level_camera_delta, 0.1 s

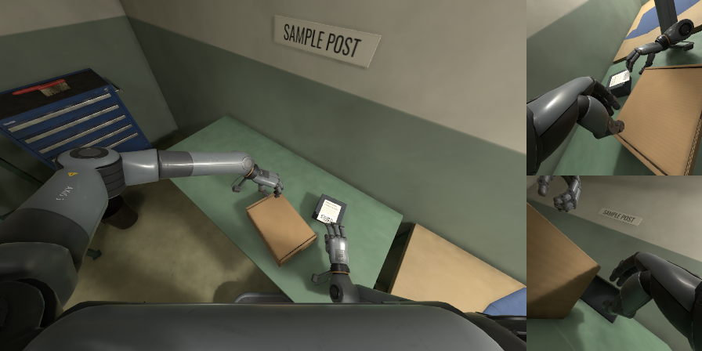R 276 733 270, 8 55 83, 7 -83 55, 40, tips 17 19 123, 26 75 124, 6 75 124, -15 75 121. L 35 623 389, 15 99 -1, -99 15 3, 20, tips 17 -27 124, 25 -65 124, 6 -62 125, -14 -64 121. Base. Head 0 52. Camera 800, 0 79 61, 100 0 0

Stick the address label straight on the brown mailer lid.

R501500500500500500499t500500500i500500500r500499500 L508499518500511499492t500495500i500504500m500505500r500505500 B500500500
